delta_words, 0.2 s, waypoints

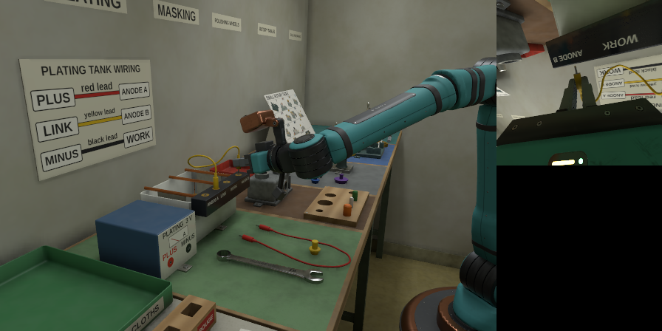R -22 256 941, -71 23 66, -68 0 -73, 11. Camera 415, 0 27 96, 100 0 0

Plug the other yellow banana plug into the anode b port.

R down 9 close 10
